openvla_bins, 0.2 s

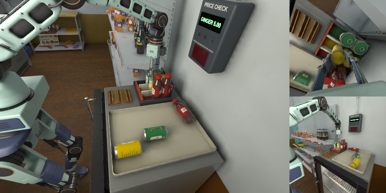R 52 -124 778, -3 78 63, 47 -54 69, 50. Base. Camera 536, 5 -77 -64

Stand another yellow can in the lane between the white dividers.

127 135 134 128 128 128 90 128 128 128
